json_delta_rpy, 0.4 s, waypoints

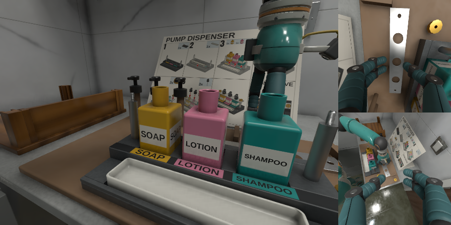R 359 -349 436, 50 47 -73, 78 -61 14, 38, tips 0 -28 145, 12 26 147, -12 26 147. L 461 -137 70, 1 0 -100, -95 30 -1, 34, tips 0 26 146, 12 -25 146, -12 -25 147. Base. Head 4 17. Camera 201 6 166, 95 6 -30, 6 -100 0

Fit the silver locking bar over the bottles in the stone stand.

{"right": {"position": {"x": -0.1, "y": -0.1, "z": -0.1}, "thumb": {"thumb_x": 0.0, "thumb_y": -0.4, "thumb_z": 0.5}, "index": {"index_x": 0.0, "index_y": 0.4, "index_z": 0.1}, "middle": {"middle_x": 0.0, "middle_y": 0.4, "middle_z": 0.1}}, "left": {"position": {"x": -5.0, "y": 3.5, "z": -41.1}, "rotation": {"roll": -0.2, "pitch": 0.5, "yaw": 0.7}, "thumb": {"thumb_x": 0.0, "thumb_y": 0.1, "thumb_z": 0.0}, "index": {"index_x": 0.0, "index_y": -0.6, "index_z": 0.4}, "middle": {"middle_x": 0.0, "middle_y": -0.3, "middle_z": 0.1}}, "base": {"forward": 0.1, "left": 0.0, "turn_left": 0.0}}
